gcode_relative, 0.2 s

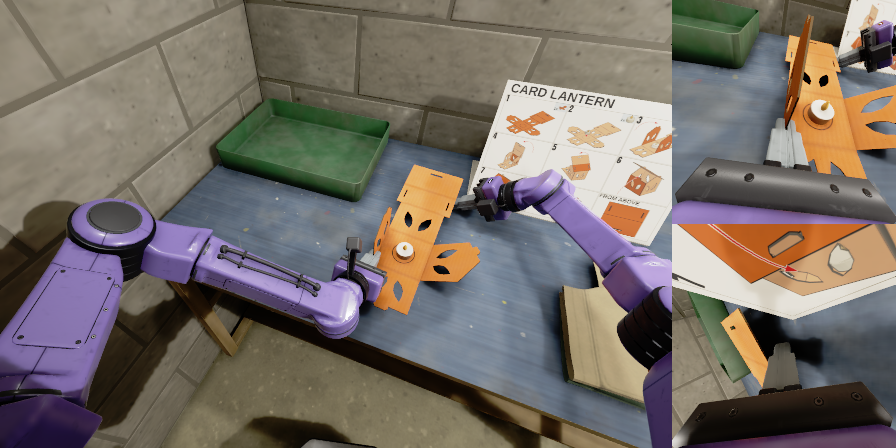R 729 -235 18, 40 65 -65, -34 -55 -76, 0. L 532 -28 20, 85 -31 -43, -35 -94 0, 2. Base. Camera 127 9 590, 65 8 -75, 12 -99 0

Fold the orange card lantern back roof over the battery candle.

T1 G91 G1 X0.2 Y1.1 Z0.0
T2 G91 G1 X0.0 Y0.0 Z0.0 A0.0 B0.0 C0.0 S0.0
